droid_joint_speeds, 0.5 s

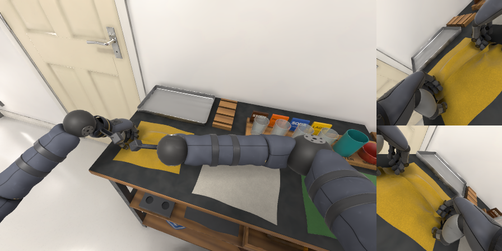R joints 70 5 -90 105 32 -98 95, 463 88 15, 3 0 -100, 100 0 3, 34, tips 14 26 123, 21 74 125, 4 74 125, -13 75 122, -28 76 110. L joints 18 53 -18 118 50 -71 14, 502 279 16, 2 -1 -100, -94 35 -2, 30, tips 15 -24 124, 21 -69 126, 4 -70 125, -12 -70 122, -27 -71 109. Torso joints 609. Base. Head 7 46. Camera 130 10 522, 69 8 -72, 12 -99 0

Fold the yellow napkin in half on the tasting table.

[-0.03, -0.03, -0.01, 0.06, -0.02, -0.07, 0.05, 0.52, 0.000, -0.011, 0.001, 0.000, 0.000, 0.000, 0.000, 0.000, 0.000, 0.000, 0.000, 0.000, 0.000, 0.000, 0.000, -0.09, 0.04, 0.04, 0.06, 0.00, 0.04, 0.02, 0.69, 0.000, 0.000, 0.000, 0.000, 0.000, 0.000, 0.000, 0.000, 0.000, 0.000, 0.000, 0.000, 0.000, 0.000, 0.000, 0.000, 0.000, 0.000, 0.000, 0.00, 0.00]
